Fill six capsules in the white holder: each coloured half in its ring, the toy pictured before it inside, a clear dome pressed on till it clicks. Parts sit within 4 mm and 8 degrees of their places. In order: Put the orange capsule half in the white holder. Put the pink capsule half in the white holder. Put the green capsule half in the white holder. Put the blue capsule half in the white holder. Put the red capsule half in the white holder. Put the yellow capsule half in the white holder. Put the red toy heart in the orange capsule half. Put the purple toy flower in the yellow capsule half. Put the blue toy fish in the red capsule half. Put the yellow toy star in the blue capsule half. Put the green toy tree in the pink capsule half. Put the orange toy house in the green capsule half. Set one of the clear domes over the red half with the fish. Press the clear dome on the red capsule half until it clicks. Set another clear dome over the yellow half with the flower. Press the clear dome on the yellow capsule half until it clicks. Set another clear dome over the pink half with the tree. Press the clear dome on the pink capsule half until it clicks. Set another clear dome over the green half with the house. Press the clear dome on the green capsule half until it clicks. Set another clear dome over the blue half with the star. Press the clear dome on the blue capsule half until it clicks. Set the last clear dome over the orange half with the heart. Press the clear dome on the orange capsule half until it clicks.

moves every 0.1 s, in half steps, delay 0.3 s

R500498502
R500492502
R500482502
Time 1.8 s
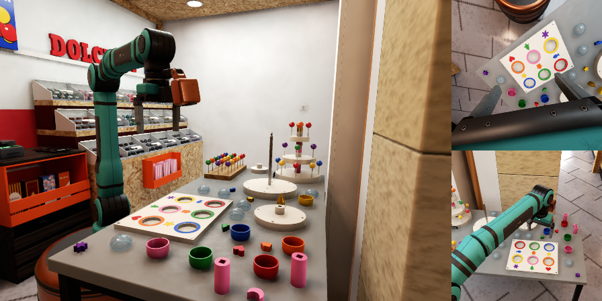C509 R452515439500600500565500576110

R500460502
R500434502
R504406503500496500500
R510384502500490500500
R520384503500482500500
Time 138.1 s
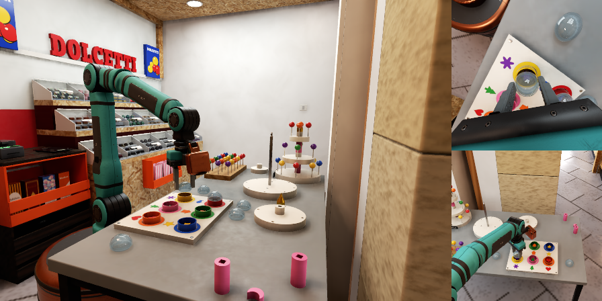C509 R465566468500600500589500546046

R495514503
R498516502
R498512502
R500510502
R498504502
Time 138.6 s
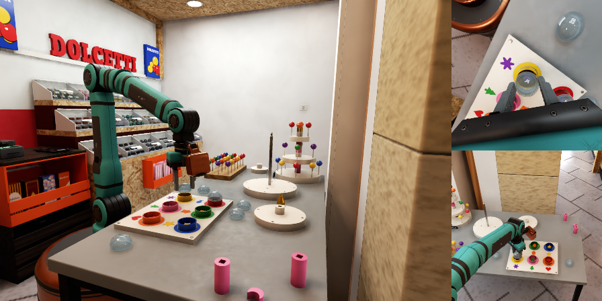C509 R465567468500600500589500546046

R498500502500500500514
hold
hold
hold
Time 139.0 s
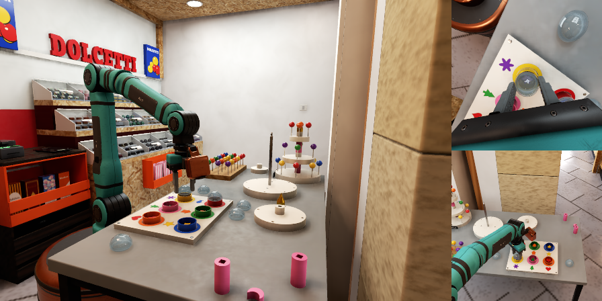C509 R465569469500600500589500546048

hold
R500488500
R500478500
R500468500
R500468500500500500460
R500474500500500500460
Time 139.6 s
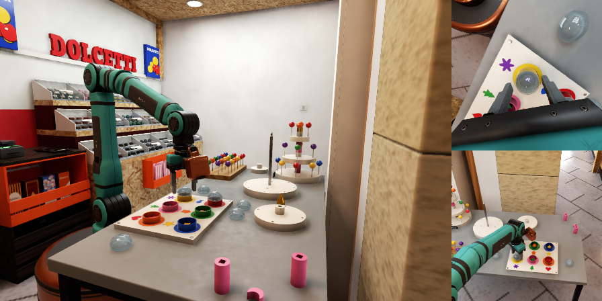C509 R465569468500600500589500546060

R500482500500500500464
hold
hold
hold
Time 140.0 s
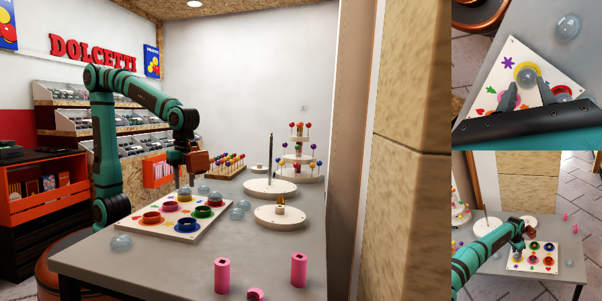C509 R465565468500600500589500546030

hold
R498498502
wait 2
R498506502
R500514502
R500524502
R500528502
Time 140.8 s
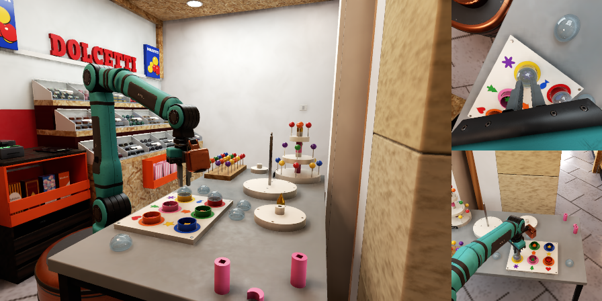C509 R465564468500600500589500546016

R498532502
R498538502500500500500
R498538502
R498536502
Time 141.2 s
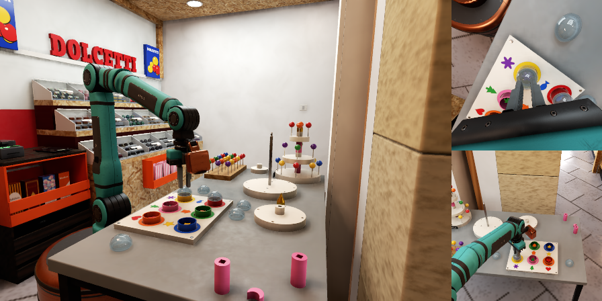C509 R465565468500600500589500546016

R498526502
R498514502
R498498502
R499482504
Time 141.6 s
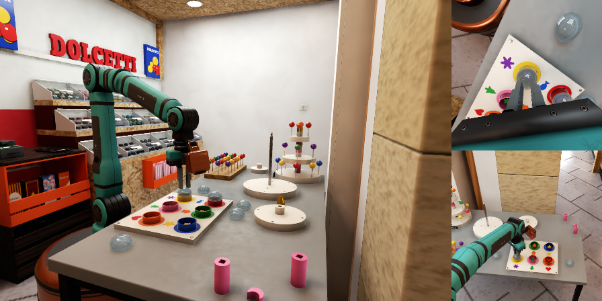C509 R465565468501600499589499546016

R504468515
R511456532
R525466559
R537486585500500500540
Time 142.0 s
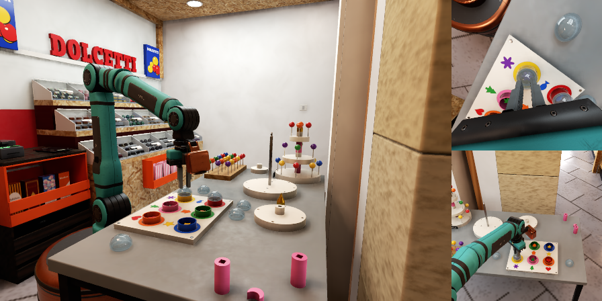C509 R466564469500600500589500546016

R548510605500500500540
R552526614500500500533
R549534609
R545534598
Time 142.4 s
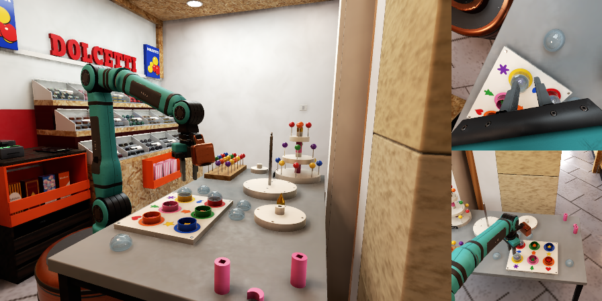C509 R470561479500600500589500546052

R533530574
R522526552
hold
hold
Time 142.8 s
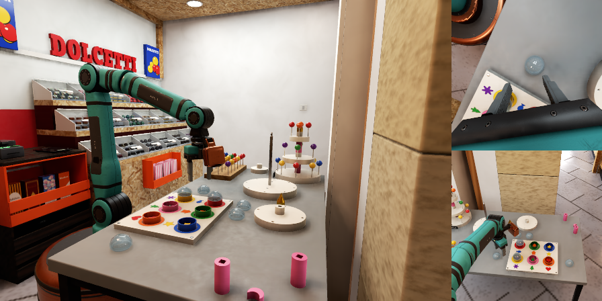C509 R478566495500600499589501546063

hold
hold
hold
R500506502
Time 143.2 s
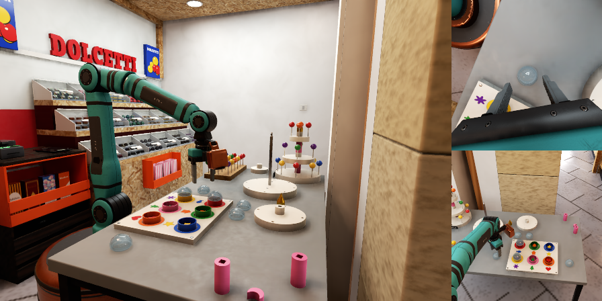C509 R479568498500600500589500546063

R500516502
R500532502
R498542500
R498540500
R498532500
R498520502
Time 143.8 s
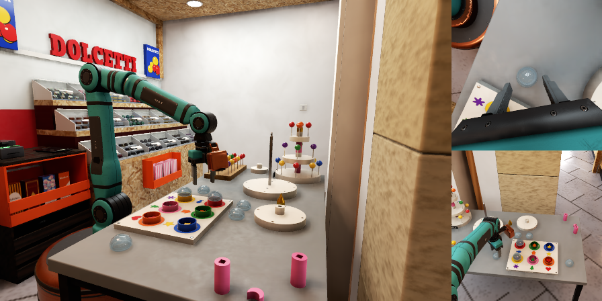C509 R479571498500600500589500546063

R498512502
R498506502
hold
hold
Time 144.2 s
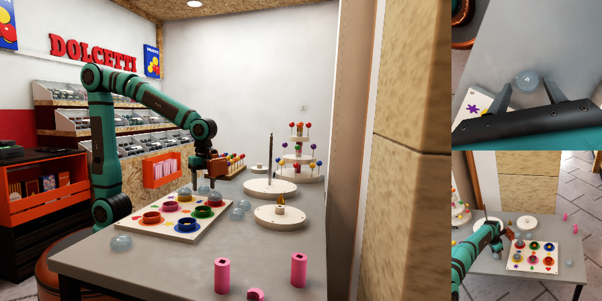C509 R479577498500600500589500546063

R500498500500500500480
hold
hold
hold
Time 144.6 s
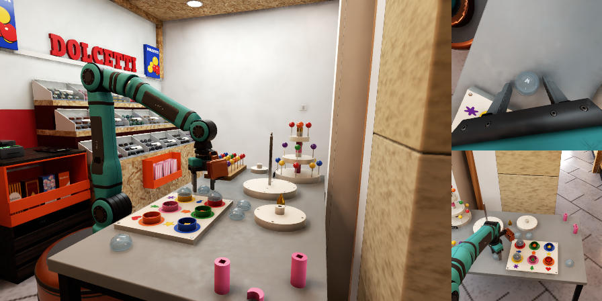C509 R479577498500600500589500546063

R498492502
R498482502
R496462497
R495436493
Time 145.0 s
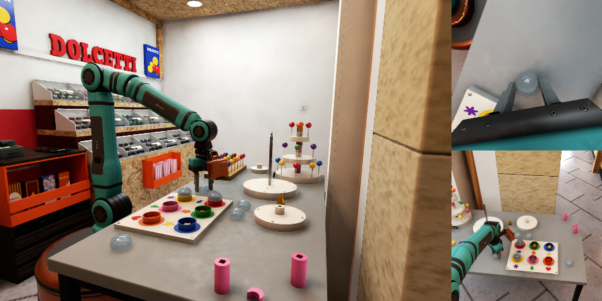C509 R480577498500600500589500546046

R489414478
R482400461
R470408434
R458430408
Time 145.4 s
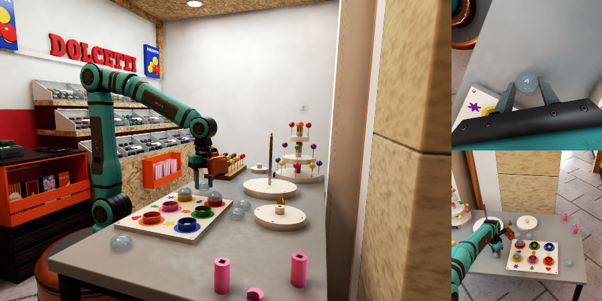C509 R479572498500600500589500546046

R450456386
R444476373500500500500
R443488367
R441492365
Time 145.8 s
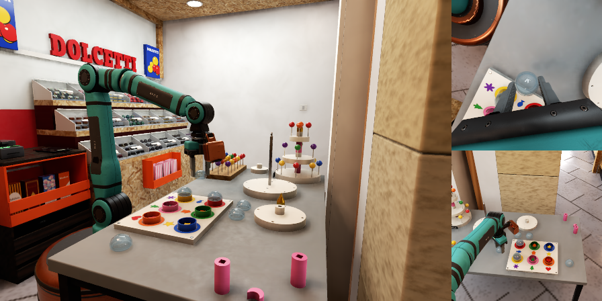C509 R475559488500600500589500546046

R441498367
R441504367
R447520380
R455540400
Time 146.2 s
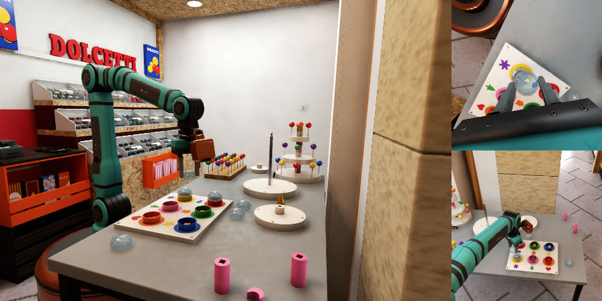C509 R467556468500600501589499546046

R469550430
R480550458
R489538482
R495522493
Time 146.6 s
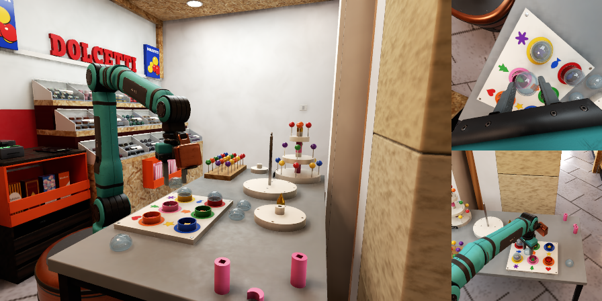C509 R460559451500600501589499546046

hold
hold
hold
hold
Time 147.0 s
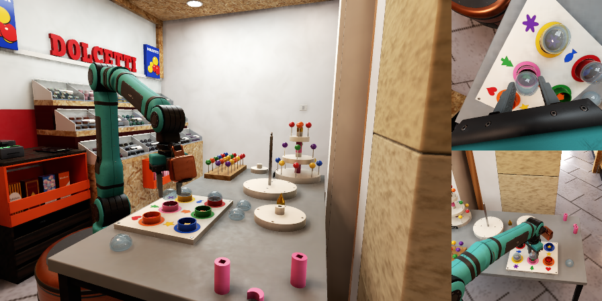C509 R457566446500600500589500546046

R500504502
R500508502
R500514502
R500514502
R500512502
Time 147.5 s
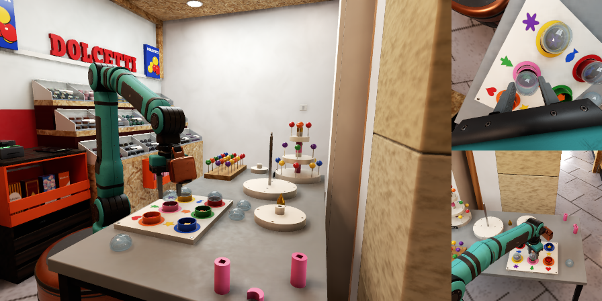C509 R457567446500600500589500546046

R500508502
hold
R498502500500500500514
hold
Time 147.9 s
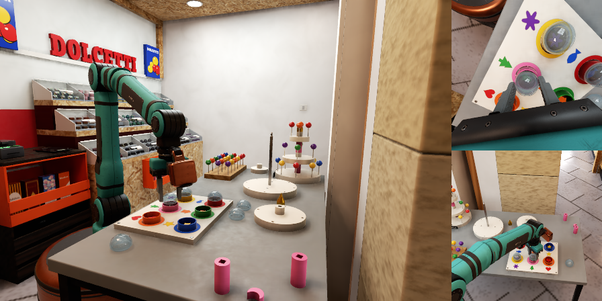C509 R457569446500600500589500546046

hold
R500498502
R500496502
R500486502
